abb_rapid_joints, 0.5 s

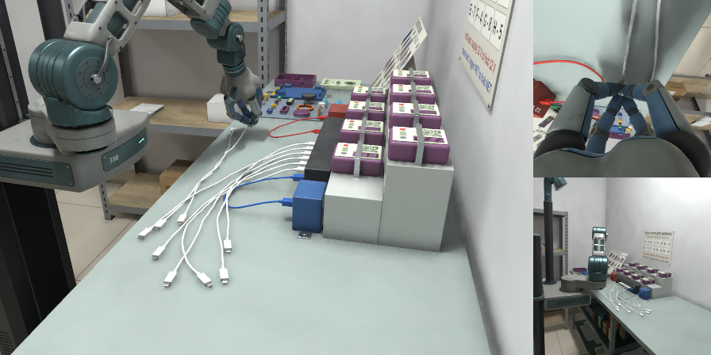R joints 40 -111 38 96 -4 21 -66, 340 403 860, 8 42 -91, -77 60 21, 10, tips 0 -19 158, 14 0 157, 0 10 158, -10 0 158. Torso joints 576. Base. Camera 743 -795 1276, -26 86 -44, 96 28 -1
MoveAbsJ [39.7,-110.7,38.5,95.8,-4.0,20.8,-66.2], vmax, fine, tool0;
g_MoveTo 9.9;
Set_thumb [0.0,-18.5,158.0];
Set_index [13.9,0.0,157.3];
Set_middle [0.0,10.4,157.6];
Set_ring [-9.7,0.0,157.8];
Set_torso [575.8];
Set_base [0.0,0.0,0.0];

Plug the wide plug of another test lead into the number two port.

MoveAbsJ [37.3,-106.8,37.3,92.5,1.0,28.3,-50.4], vmax, fine, tool0;
g_MoveTo 0.0;
Set_thumb [0.0,-12.5,155.0];
Set_index [6.0,0.0,153.3];
Set_middle [0.0,2.1,153.3];
Set_ring [-0.9,0.0,153.5];
